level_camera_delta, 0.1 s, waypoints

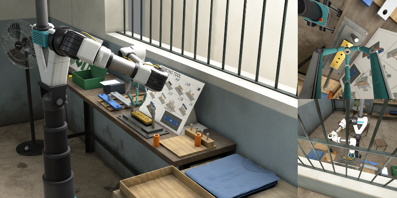R -55 808 2170, 0 100 0, 86 0 52, 20, tips 0 -16 198, 14 8 199, -14 8 199. Base. Camera 916, 0 34 94, 100 -1 0

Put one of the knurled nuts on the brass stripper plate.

R497515502501500500486t500515495i482490493m519488492 B500500500
